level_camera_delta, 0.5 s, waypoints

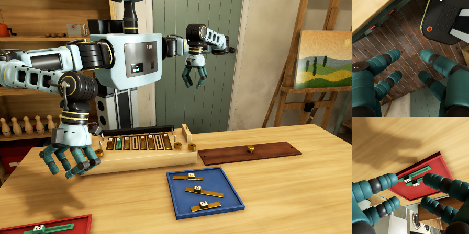R -261 346 418, -13 92 -36, 93 -1 -37, 28, tips 19 -22 109, 19 22 109, -19 22 109, -19 -22 109. L 86 251 948, 0 100 0, -92 0 40, 26, tips 19 21 131, 19 -21 131, -19 -21 131, -19 20 131. Base. Camera 442, 0 40 92, 100 -1 0

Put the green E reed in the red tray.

R528481667501576500499t500500500i500500500m500500500r500501500 L500500500500500500499t500501500i500500500m500500500r500500500 B500500500
